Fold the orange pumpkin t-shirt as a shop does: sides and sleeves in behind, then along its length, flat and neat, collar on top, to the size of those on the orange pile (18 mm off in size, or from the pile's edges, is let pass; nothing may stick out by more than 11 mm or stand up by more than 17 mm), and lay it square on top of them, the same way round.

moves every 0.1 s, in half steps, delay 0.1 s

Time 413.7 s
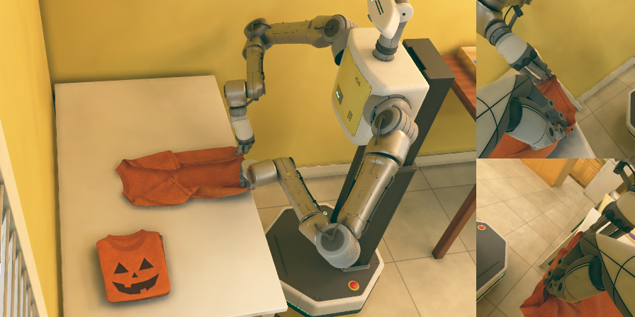C546 R554888623498600505538506408000t518548634i526554636m507546633r489551632e565831728 L560885581498600506518507402000t517457634i526446636m505448635r489449631e612826481

R513524482510500504500t504535480 L508500506t505462480
R508520488506500502500t504535480 Lt505462480
R506514492504500502500t504535480 L504498504t505462480
R504506496t504535480 Lt505462480
Rt504535480 Lt505462480
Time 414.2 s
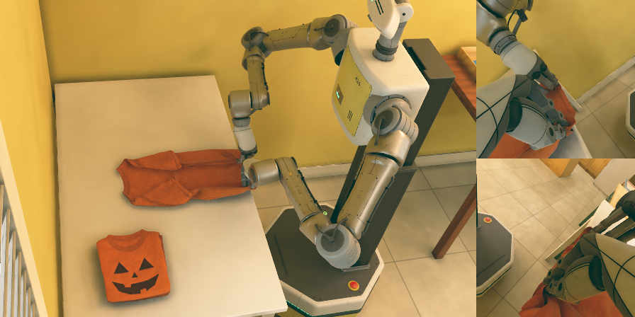C546 R556894620495599513538514409000t518548634i527554636m507546633r489551632e563837720 L561885582498600506518507402000t517457634i526446636m505448635r489449631e612827481

Rt504535480 Lt505462480
Rt504535480 Lt505462480
Rt504534481 Lt505462480
Rt502524487i495487494m499501498r500505500 Lt505462480
Rt499501497i498502499m500515502r500511500 Lt505462480
Rt497481501i499516500m500525503r500521500 Lt505462480
Rt496476501i501518499m501526504 Lt505462480
Rt496474501i499518498m500516501r500509499 Lt505462480
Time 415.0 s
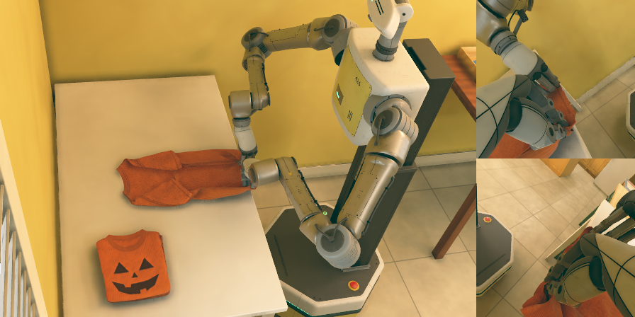C546 R556894619494599513538514409000t518546632i525561636m507557634r489562632e563837720 L561885582498600506518507402000t517457634i526446636m505448635r489449631e612827481

Rt498490500i499508499m500507499r500506500 Lt505462480
Rt500499500i499502500 Lt505462480
Lt505462480
Rt500503500i500502500 Lt505462480
Rt500506499i499500500m500499500r500497500 Lt505462480
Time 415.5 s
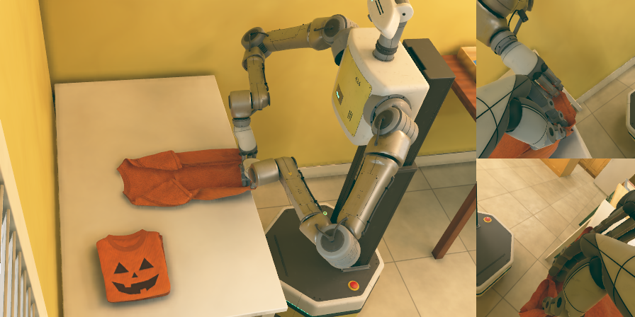C546 R556894620494599513538514409033t515526634i525576635m507575635r489575631e563837720 L561885582498600506518507402000t517457634i526446636m505448635r489449631e612827481

Rt501510499i500497500m500498500 Lt505462480
Rt501514497i500493499m500496499r500497500 Lt505462480
Rt501511498i500494499r500498500 Lt505462480
Rt498491502i500502501m500502501r500503500 Lt505462480
Lt505462480
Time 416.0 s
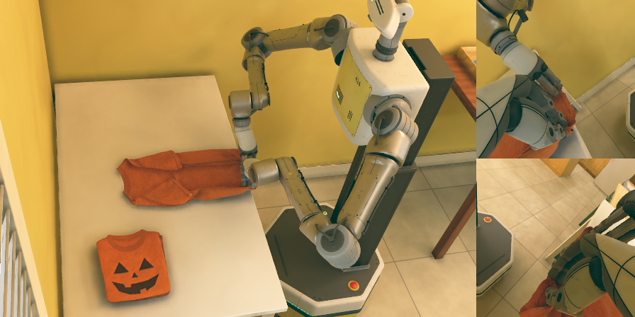C546 R556894620494599513538514409015t517540632i524570634m507571634r489572631e563837720 L561885582498600506518507402000t517457634i526446636m505448635r489449631e612827481

Lt505462480
Rt499496500 Lt505462480
Lt505462480
Lt505462480
R500494496498500500500 Lt505462480
R498484488492500496500 Lt505462480
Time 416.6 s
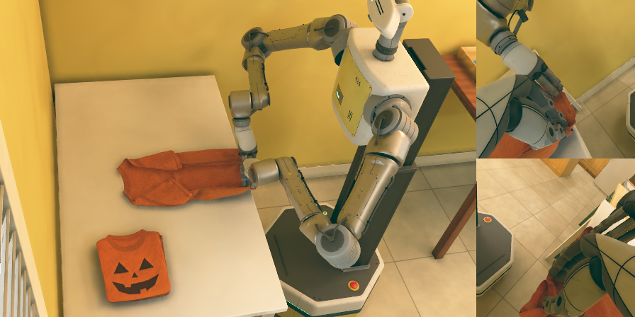C546 R556894619494599513538514409032t515527634i525575636m507575635r489575631e563837720 L561885582498600506518507402000t517457634i526446636m505448635r489449631e612827481

R491468480486502493500 Lt505462480
R479454473484508493500 Lt505462480
R467444469482514493500 Lt505462480
R459444468482516493500 Lt505462480
R453450468482518495500 Lt505462480
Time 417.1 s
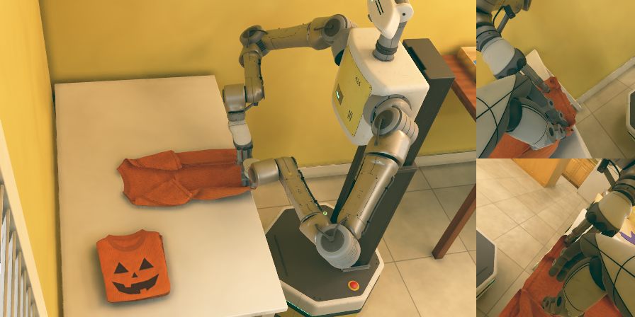C546 R551883612500600500532500405032t515526634i525575636m507575635r489575631e561835720 L561885582498600506518507402000t517457634i526446636m505448635r489449631e612827481

R451462462484520497500 Lt505462480
R454472458488522498500 Lt505462480
R452480452490524500500 Lt505462480
R450482448490526502500 Lt505462480
R450484446490526502500 Lt505462480
